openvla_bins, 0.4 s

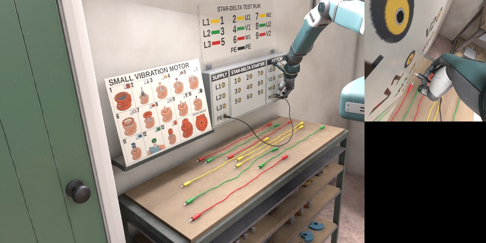R 510 -119 1586, -48 84 26, 70 19 69, 0, tips 17 35 106, 19 56 108, 6 45 63. Camera 1472, -9 -94 -33

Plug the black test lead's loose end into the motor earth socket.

125 126 131 129 127 129 0 128 128 128 128 128 128 128 128 128
